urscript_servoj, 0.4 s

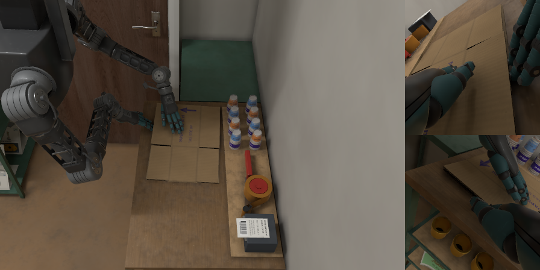R joints 21 7 -91 96 -9 -78 83, 242 146 8, -11 7 -99, 97 23 -9, 26, tips 55 104 75, 26 140 101, 5 149 107, -16 141 101. L joints -2 37 -25 95 66 -52 -57, 413 211 -6, 2 -2 -100, -41 91 -3, 31, tips 55 -104 74, 26 -144 96, 1 -156 98, -18 -145 97. Torso joints 525. Base. Camera 520 -1081 1398, 3 65 -76, 100 1 5
servoj([0.3713, 0.1199, -1.5854, 1.6764, -0.1610, -1.3670, 1.4435]) # right
rq_move(185) # right
set_thumb([0.055, 0.104, 0.075]) # right
set_index([0.026, 0.140, 0.101]) # right
set_middle([0.005, 0.149, 0.107]) # right
set_ring([-0.016, 0.141, 0.101]) # right
servoj([-0.0266, 0.6535, -0.4322, 1.6628, 1.1434, -0.9020, -0.9907]) # left
rq_move(172) # left
set_thumb([0.055, -0.104, 0.074]) # left
set_index([0.026, -0.144, 0.096]) # left
set_middle([0.001, -0.156, 0.098]) # left
set_ring([-0.018, -0.145, 0.097]) # left
set_torso([0.525])
set_base([0.000, 0.000, 0.0000])

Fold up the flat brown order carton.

servoj([0.3525, 0.0947, -1.6985, 1.5655, -0.4740, -1.3491, 1.5938]) # right
rq_move(174) # right
set_thumb([0.055, 0.104, 0.074]) # right
set_index([0.027, 0.143, 0.097]) # right
set_middle([0.004, 0.158, 0.093]) # right
set_ring([-0.019, 0.146, 0.095]) # right
servoj([-0.0323, 0.6483, -0.4319, 1.6681, 1.1101, -0.9297, -0.9767]) # left
rq_move(212) # left
set_index([0.027, -0.143, 0.098]) # left
set_middle([0.008, -0.145, 0.111]) # left
set_ring([-0.017, -0.144, 0.099]) # left
set_torso([0.524])
set_base([0.000, 0.000, 0.0001])
